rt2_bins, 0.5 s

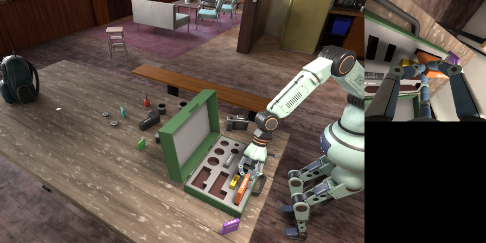R 485 431 125, 13 37 -92, 28 88 39, 9, tips 0 -8 144, 13 6 145, -13 6 145. Base. Camera 613 1154 921, 18 -78 -60, -97 -23 1

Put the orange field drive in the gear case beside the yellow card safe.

0 128 127 124 129 128 128 227 128 128 128 128 128 128 128 128 128 128 128 128
